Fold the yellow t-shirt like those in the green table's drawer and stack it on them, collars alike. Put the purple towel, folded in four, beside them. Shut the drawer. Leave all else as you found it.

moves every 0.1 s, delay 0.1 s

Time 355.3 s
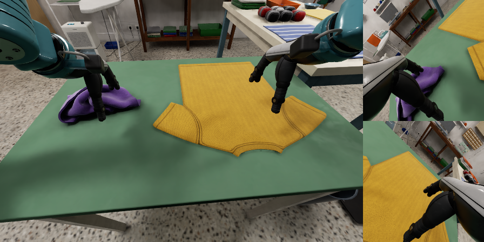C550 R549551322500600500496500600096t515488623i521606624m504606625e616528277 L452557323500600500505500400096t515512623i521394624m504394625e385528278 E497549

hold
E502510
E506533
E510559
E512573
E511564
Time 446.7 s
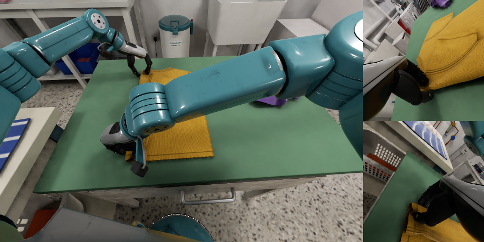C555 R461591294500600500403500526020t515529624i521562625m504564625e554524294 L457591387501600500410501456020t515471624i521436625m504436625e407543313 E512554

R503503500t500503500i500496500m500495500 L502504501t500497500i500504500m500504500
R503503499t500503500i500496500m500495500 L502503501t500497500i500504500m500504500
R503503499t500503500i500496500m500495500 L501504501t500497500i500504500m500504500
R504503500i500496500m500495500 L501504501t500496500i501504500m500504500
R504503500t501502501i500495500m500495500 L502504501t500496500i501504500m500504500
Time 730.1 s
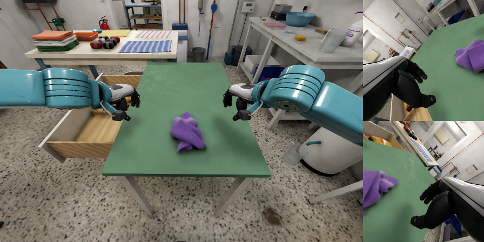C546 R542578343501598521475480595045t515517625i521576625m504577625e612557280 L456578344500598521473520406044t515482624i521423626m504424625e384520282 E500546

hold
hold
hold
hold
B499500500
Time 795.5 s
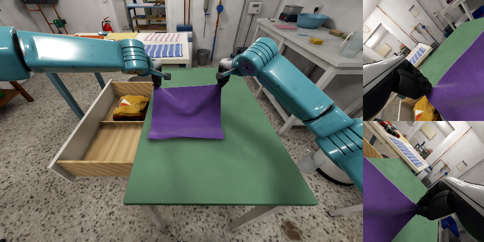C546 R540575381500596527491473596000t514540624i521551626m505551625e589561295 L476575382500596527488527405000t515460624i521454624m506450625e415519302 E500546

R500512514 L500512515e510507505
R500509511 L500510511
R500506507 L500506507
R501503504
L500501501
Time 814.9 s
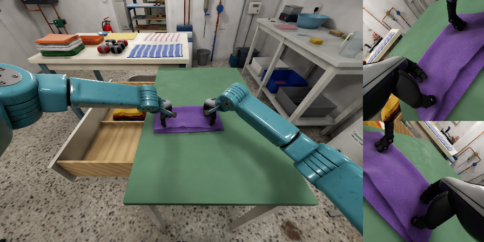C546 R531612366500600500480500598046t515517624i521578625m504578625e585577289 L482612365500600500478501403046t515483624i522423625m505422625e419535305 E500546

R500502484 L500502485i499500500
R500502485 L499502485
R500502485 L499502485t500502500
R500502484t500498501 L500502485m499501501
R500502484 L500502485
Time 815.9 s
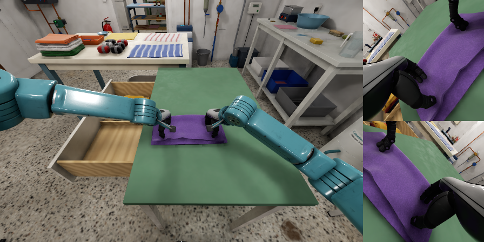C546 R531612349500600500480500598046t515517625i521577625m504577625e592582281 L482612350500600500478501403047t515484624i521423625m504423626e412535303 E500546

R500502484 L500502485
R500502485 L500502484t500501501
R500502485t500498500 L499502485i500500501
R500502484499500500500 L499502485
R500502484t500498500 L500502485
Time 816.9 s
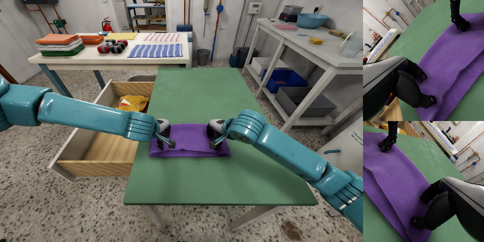C546 R531613336499600500480500598047t516516624i521577625m504577625e597585276 L482612337500600500478500403046t515484625i522423625m504423625e409536302 E500546

L499502499t500501499m501500500
R500496500499499500500t500501501i500498500m500499500 L499497499500501501500t500503499i500498500m501498500
R500488500499497500500t500506500i500496499m500498499 L499488500500503501500m500497500
R502480502500494500500t501511499i500493499m500496499 L503481500499505500500t500503500i499498500
R504476505500492500500t500501500i500501500m500500501 L508477499499508500500t500501500e498482498
R506479508500488500500t500497501m500501501 L514480497500512500500t500499500e504484500
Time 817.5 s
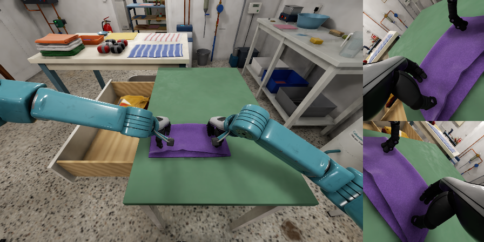C546 R532607336500600499474501597036t516522624i521572625m504575624e598581278 L482607337500600499472499404051t515487624i521421625m504420625e408531301 E500546

R505488507500488500500 L514488497500513500500
R503496504500493500500 L508496498
Rt500499500
hold
R501500501500499500500 L502500500500501500500
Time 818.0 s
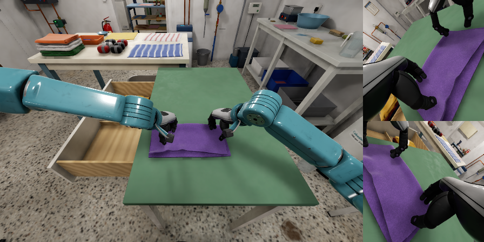C546 R533602339500600499462501592044t515518625i521576625m504576626e600578279 L487602336500600499459499409051t515486624i521421625m504420625e409528301 E500546

R503498503500495500500 L507499498500505500500
R505496506500490500500 L514497497500510500500
R506496508500486500500 L520496496500515500500
R508495510500483500500 L523496495500517500500
R509494511500482500500 L524496495500518499500
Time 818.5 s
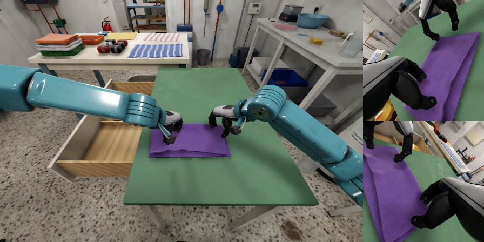C546 R536600341500600499447501585044t515517625i521576625m504576626e603575279 L494601334499600500444499417051t515486624i521421625m504420625e413527303 E500546

R508494511501482501500 L524495496500518499500e515494504
R507496510501482501500 L524495496500518499500e517493504
R507496510500482500500 L525496495500518500500e517494504
R506497510500483500500 L527498495500517500500e521498505
R504499509500483500500 L530500496500517499500e523500505
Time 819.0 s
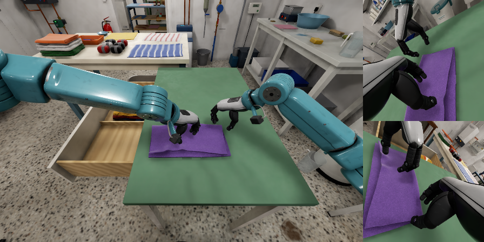C546 R540597347500600500421500562044t515517625i521576625m504576626e603570282 L507598331499600500420499440051t515486624i521421625m504420625e422524305 E500546

R503501508500483500500 L533501496500517499500
R502502508501483500500 L534502497500517500500
R501503508501483500500 L535503497500517500500
R500503507500484500500 L535504497500517499500
R500504506500484499500 L535504497501517499500
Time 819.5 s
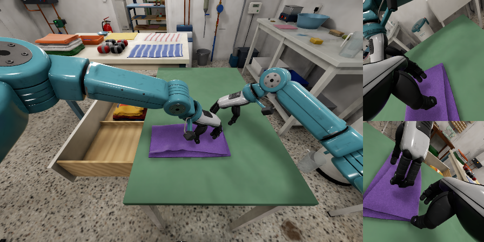C546 R541598352499600500406499534044t515517625i521576625m504576626e598569287 L525599329500600499405500469051t515486624i521421625m504420625e437530307 E500546

R500506506500484499500 L533506497501516500500
R500512505500485500500 L529512498500515500500
R500515504500487500500 L522516498500513500500
R500515503500491500500 L513516499501509500500
R500511501500495499500 L506513500501505499500e507518498
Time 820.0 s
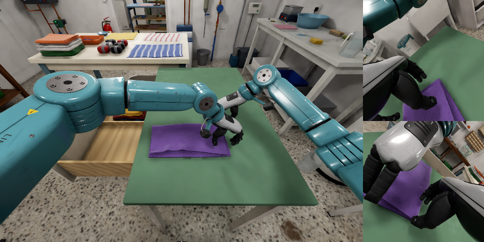C546 R541604354499600500400499507044t515517625i521576625m504576626e591568292 L540605328500600499400500495051t515486624i521421625m504420625e451543306 E500546

R500506500 L502507500e501512499
R500502500 Le500504500
hold
hold
R500502500 L500502500
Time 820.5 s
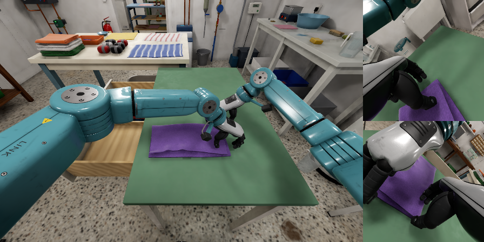C546 R541606354500600500400500505044t515517625i521576625m504576626e590568292 L541608328500600500400500498051t515486624i521421625m504420625e451546306 E500546

R500508500 L500506500
R500514500 L500511500
R500516500 L500512500
R500514500 L500511500
R500509500 L500508500
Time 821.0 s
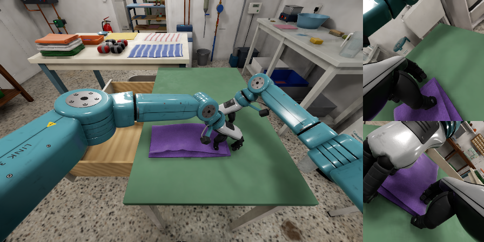C546 R541612354500600500400500505044t515517625i521576625m504576625e589570291 L541613328501600500400501498051t515486624i521421625m504420625e452549306 E500546

R500506500 L500506500
R500505500500500500500 Lt500500501
R501504500
Lt501499501
Ri500502501m500502501
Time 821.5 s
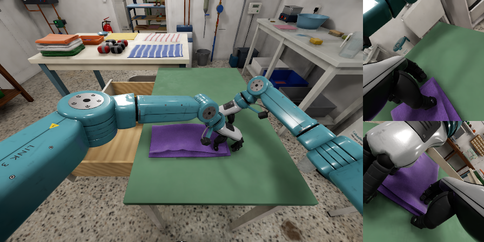C546 R541613355499600501400499505043t515517625i521575625m504576625e589571291 L542613328500600500400500498051t515486625i521421625m504420625e452549306 E500546

hold
hold
L499504501
Ri500502500m500502501 Lt501499500
hold
Ri500503500 L499504500
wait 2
R500503500t500504500i500497500m500497500 Lt501496500i500504500m500503500
R499503500t500506500i500495500m500495500 L498504500t500495500i500505500m500504500
R498504501 L497504500m500504500
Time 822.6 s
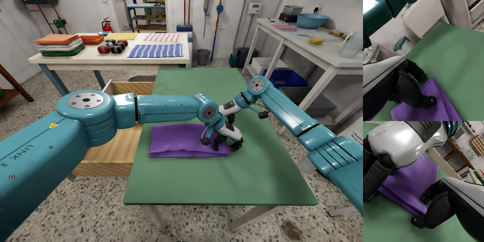C546 R541613355499600500400499505038t515520625i521574625m504574625e589571291 L541613328500600500400500498047t515484624i521424625m504423625e452549306 E500546

R498504501t500505500i500495500m500495500 L496504500t500495500i500504500m500504500
R498503500t500505500i500495500m500496500 L496504501t501496500i500504500m500504500
R498504500m500496500 L496504501t501496500i500504500m500504500
R498504500t500505500i500495500m500496501 L497504500t500496500i500504500m500504500
R498504500t500505500i500495500m500496501 L497504500t500496500i500504500m500504500
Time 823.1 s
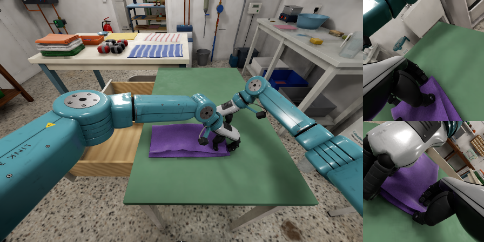C546 R539613355499600500400499505025t515527625i521567625m504567625e588571291 L540613328500600500400500498035t515478624i521430625m504429625e450549306 E500546

R498504501t500505499i500495500m500496500 L496504500i500504500m500504500
R498504501t500505500i500495500m500495500 L496504500t500496500i500504500m500504500
R498504500t500505500i500495500m500496500 L496504500i500504500m500504500
R498505500i500495500m500496500 L496504500t500497500i500504500m500504500
R498505500t500505500i500495500m500496501 L496504501t501497500i500504500m500504500
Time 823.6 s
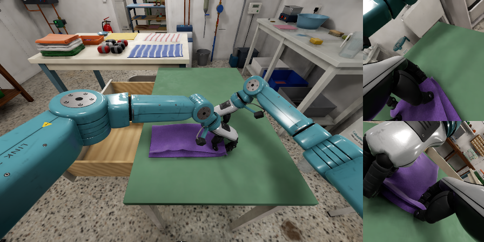C546 R537613355499600500400499505013t516533625i521560626m504561625e587571292 L538613328500600500400500498022t514472624i521436625m504435625e448549307 E500546

R498504500t500506500i500494500m500496501 L496504501i500504500m500504500
Rt500502499i500494499m500496500 L496504500t500498500i500504500m500504500
R499505500i500493500m500495500 L496504500t500499501i500504500m500504500
R500505500i500498500m500495500 L496504500t500499501i501504500m500504500
Ri500499499m500495500 Lt500499501i501505500m500504500
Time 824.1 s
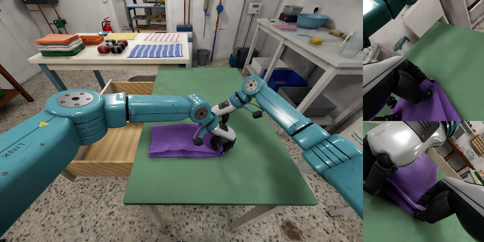C546 R536613355500600501400500505011t514529625i521556627m505555626e587571292 L536613328501600500400501498012t515467624i521441626m504440625e446549307 E500546

Ri500500498m500494499 L498505500t500498501i500505500m500505500
R502504501m500494500 L498505500t500497501i500506500m500505500
Rt500502500m500494500 Lt500496500i500507499m500506499
Rt501504499i500495499m500499499 L498505501t500495500i500509499m500507499
Rt502515496i499488497m500496497 Lt500499500i499504499m500507499
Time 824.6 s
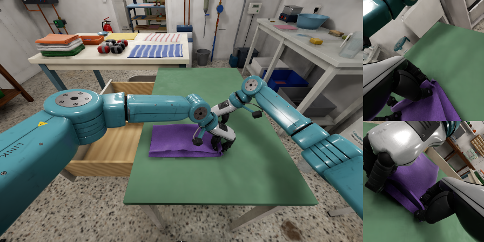C546 R536613355500600500400499504006t515532625i521554625m504550626e587571292 L536613328501600500400501498007t515466625i522444627m504444627e446549307 E500546

R502505500t503525490i498482493m500493494 L498505500t501490497i499509497m500505498
Rt504530488i498479491m500490495 Lt502478492i498517493m501509495
Rm501491495 Lt504469487i498523490m501512493
Rt505529488 Lt504469487i497523490
Rt504530487i499480490m501490495
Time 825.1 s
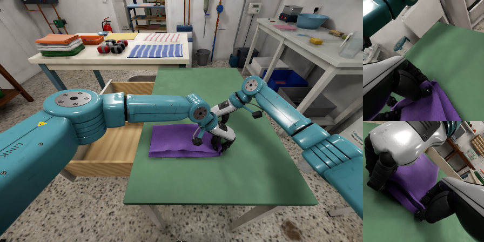C546 R536613355500600500400500505002t515534625i521551626m505550625e587571292 L536613328501600500400501498004t514464625i521447626m504445626e446549307 E500546

hold
R501504500
Rt504531487
Ri497480490 L498504500
R500500500 L497501500
R499496500 L496497500m500512494
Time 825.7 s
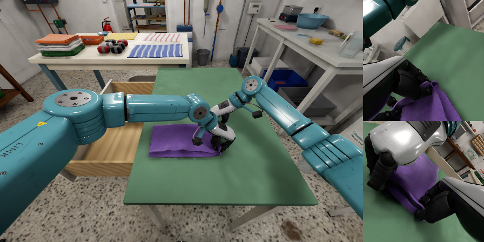C546 R536612355500600500400500505001t515534625i522550625m502549625e587571292 L536612328501600500400501498003t515464625i523447626m504445626e445549307 E500546

R497491500m503490495 L496492500500500501500
R496487500 L496487500
R495485500 L494485500499500501500t504469486i496522490
R493486500 L493486500
R492487500 L493487500
